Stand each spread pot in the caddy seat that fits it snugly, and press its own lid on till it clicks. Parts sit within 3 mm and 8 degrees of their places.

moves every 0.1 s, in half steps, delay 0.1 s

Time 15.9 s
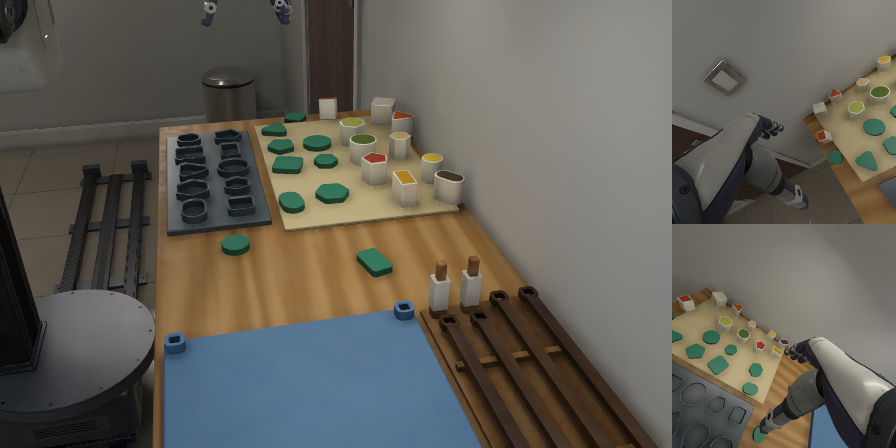C530 R467561515500600500598500521096t515488623i521606624m504606625r487607622l472604602e384514451 L466565618500600500402500479096t515512623i521394624m504394625r487393622l472396602e402543682

hold
B500498500
B500491500
B500482500
B500472500
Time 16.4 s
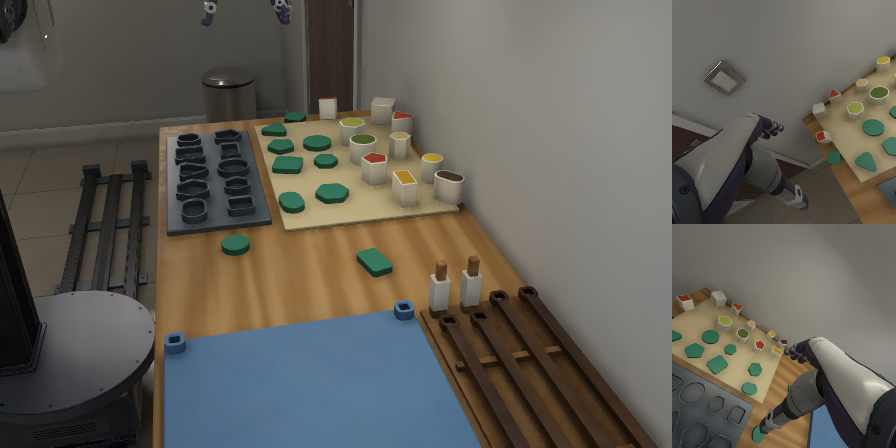C530 R468561513500600500598500521096t515488623i521606624m504606625r487607622l472604602e384514450 L467566617500600500402500479096t515512623i521394624m504394625r487393622l472396602e402543681

B500464500
B500456500
B500449500
B500443500
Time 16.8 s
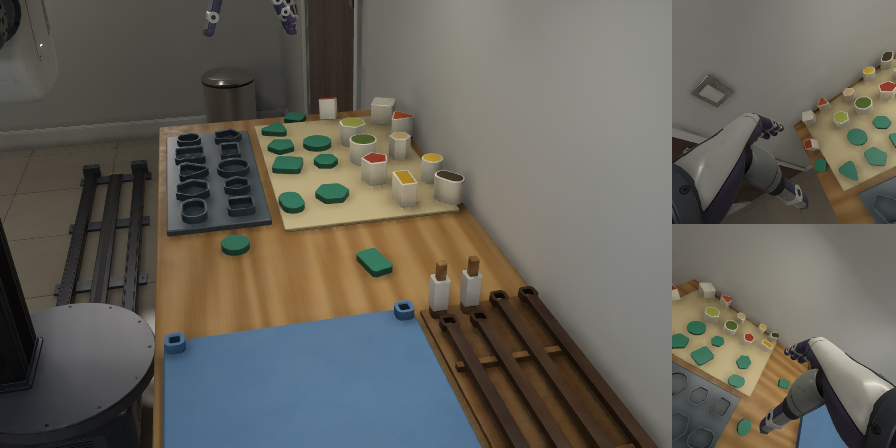C530 R472561494500600500598500521096t515488623i521606624m504606625r487607622l472604602e388514430 L471566598500600500402500479096t515512623i521394624m504394625r487393622l472396602e407543661

B500439500
B500434500
B500431500
B500430499
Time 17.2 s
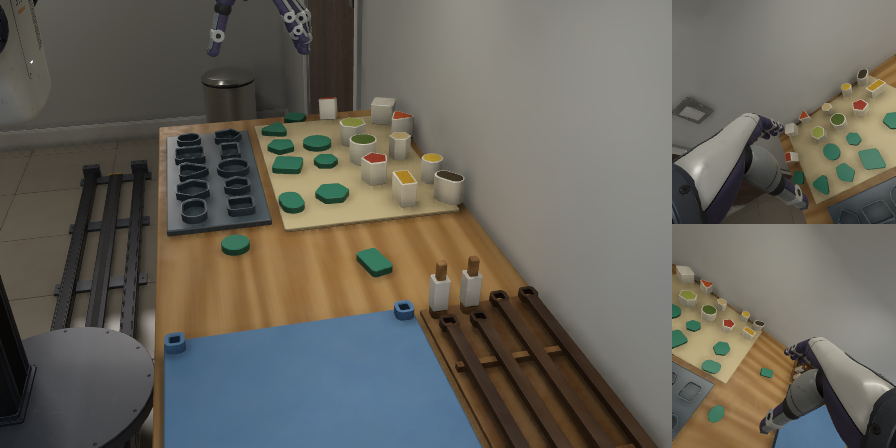C530 R477561470500600500598500521096t515488623i521606624m504606625r487607622l472604602e393514410 L476565574500600500402500479096t515512623i521394624m504394625r487393622l472396602e411543641

B500429499
B500429500
B500430500
B500433500
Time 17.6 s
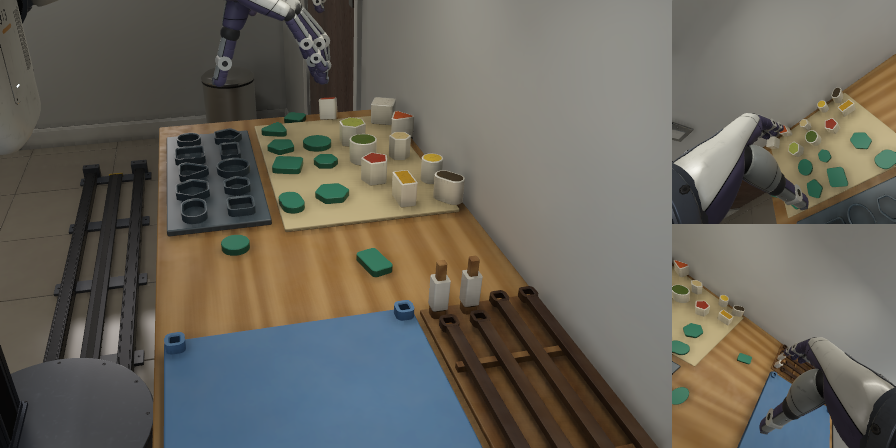C530 R484561437500600500598500521096t515488623i521606624m504606625r487607622l472604602e400514374 L483565541500600500402500479096t515512623i521394624m504394625r487393622l472396602e419543604

B500438500
B500443500
B500450500
B500458500
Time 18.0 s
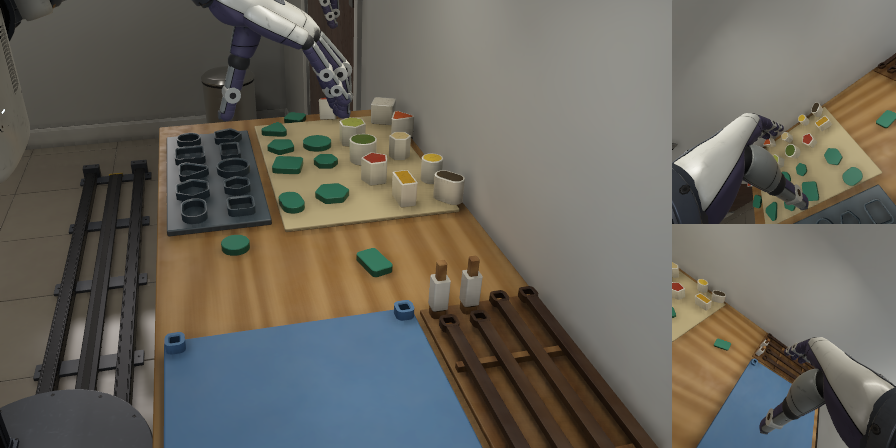C530 R489561413500600500598500521096t515488623i521606624m504606625r487607622l472604602e405514350 L488565516500600500402500479096t515512623i521394624m504394625r487393622l472396602e424543580

B500465500
B500473500
B500482500
B500491500
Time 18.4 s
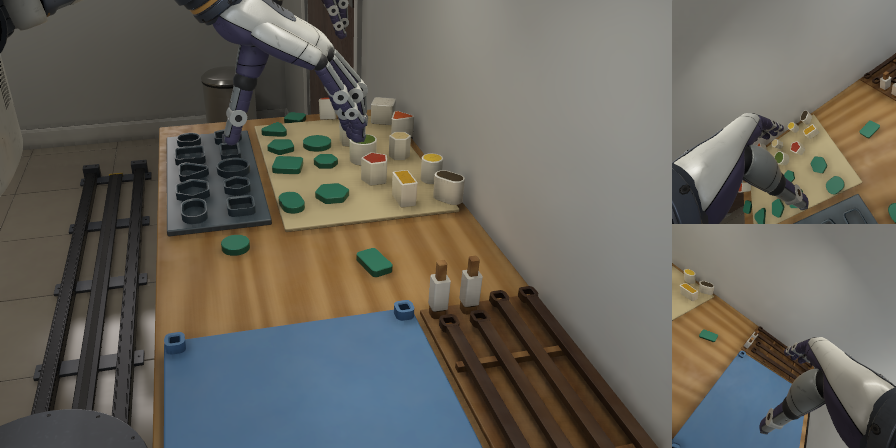C530 R492561401500600500598500521096t515488623i521606624m504606625r487607622l472604602e408514338 L491565504500600500402500479096t515512623i521394624m504394625r487393622l472396602e426543569

hold
hold
hold
hold
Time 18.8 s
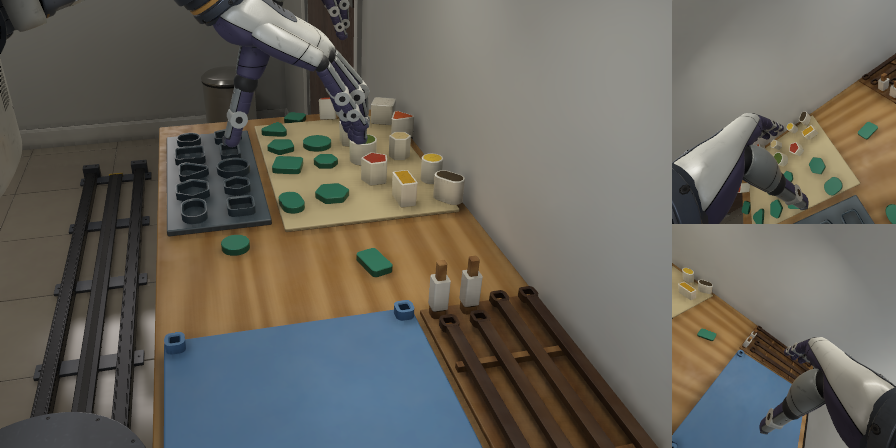C530 R492561401500600500598500521096t515488623i521606624m504606625r487607622l472604602e408514337 L491565505500600500402500479096t515512623i521394624m504394625r487393622l472396602e426543568

hold
hold
Lr500504501
Li501500500m501500500r500524499l501512505
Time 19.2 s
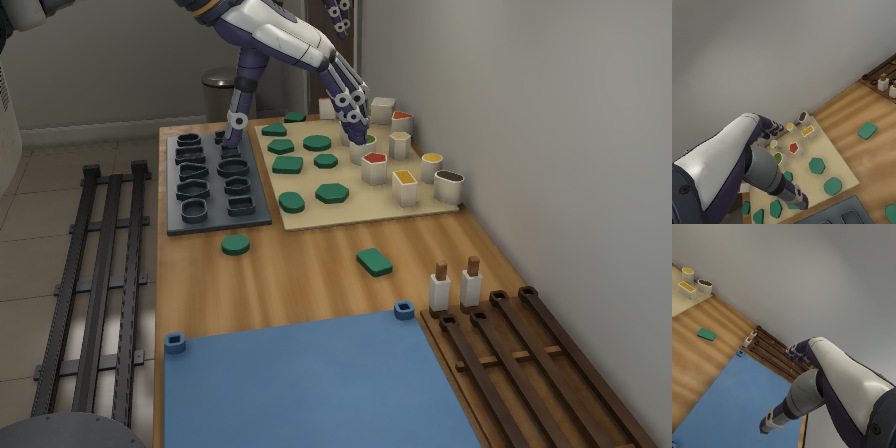C530 R492561401500600500598500521096t515488623i521606624m504606625r487607622l472604602e408514337 L491565504500600500402500479096t515512623i521394624m504394625r487393622l472396602e427543568

Li502500500m502500500r501558481l504543504
Li502500500r502559455l507563480
Lr503538450l506550456
Lr501511468l502522458
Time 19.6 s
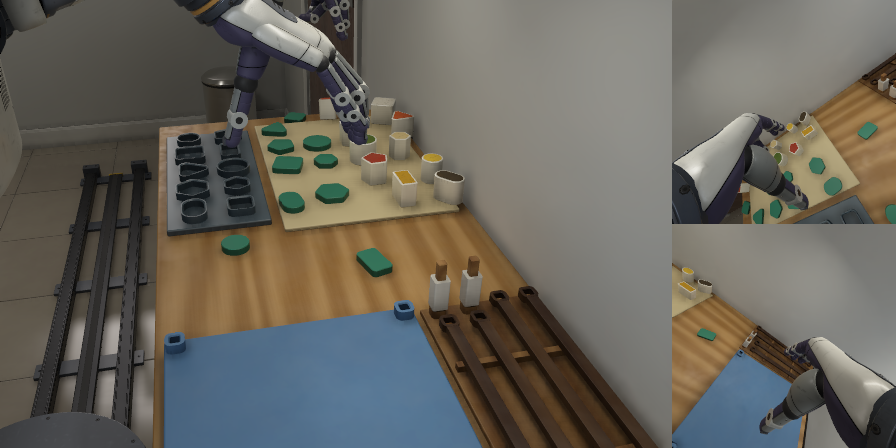C530 R492561401500600500598500521096t515488623i521606624m504606625r487607622l472604602e408514337 L491565504500600500402500479096t515512623i523394624m506394625r489459581l478460585e427543568

Lr501501489l500502477
Ll500499492
R498502498 L502502502500498500500t500492501i501511501m500508500r500499495l501499496
R490506490 L504506509498496498500t500488501i501515501m500512500r500499496
